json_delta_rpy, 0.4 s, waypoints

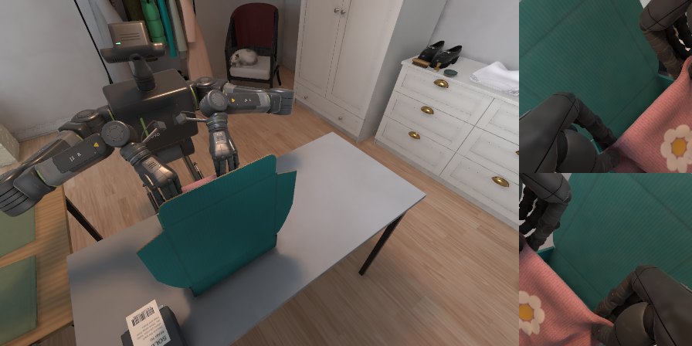R 483 -86 225, 20 10 -97, 93 29 23, 2, tips 15 32 124, 22 49 125, 2 49 127, -13 47 122, -28 49 109. L 483 58 226, 21 -11 -97, -93 30 -23, 2, tips 16 -31 124, 21 -49 125, 8 -49 126, -12 -47 121, -28 -49 109. Base. Camera 1006 -141 782, -59 39 -71, 56 83 -1

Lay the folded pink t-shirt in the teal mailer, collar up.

{"right": {"position": {"x": -1.5, "y": -0.4, "z": 52.3}, "rotation": {"roll": -0.7, "pitch": 1.8, "yaw": 0.0}, "grip": 0.00, "thumb": {"thumb_x": 3.1, "thumb_y": 29.2, "thumb_z": -11.6}, "index": {"index_x": -3.3, "index_y": -17.2, "index_z": -7.2}, "middle": {"middle_x": 2.8, "middle_y": -9.7, "middle_z": -5.4}, "ring": {"ring_x": 0.0, "ring_y": 0.4, "ring_z": -0.1}, "little": {"little_x": 0.1, "little_y": 0.0, "little_z": 0.0}}, "left": {"position": {"x": -0.6, "y": -0.1, "z": 51.0}, "rotation": {"roll": 0.8, "pitch": 1.6, "yaw": 0.0}, "grip": 0.00, "thumb": {"thumb_x": 2.4, "thumb_y": -28.3, "thumb_z": -11.2}, "index": {"index_x": -1.3, "index_y": 16.6, "index_z": -7.9}, "middle": {"middle_x": -3.2, "middle_y": 9.7, "middle_z": -5.8}, "ring": {"ring_x": 0.0, "ring_y": 0.1, "ring_z": 0.0}, "little": {"little_x": 0.6, "little_y": 0.5, "little_z": 0.0}}, "base": {"forward": -0.1, "left": 0.2, "turn_left": 0.0}}
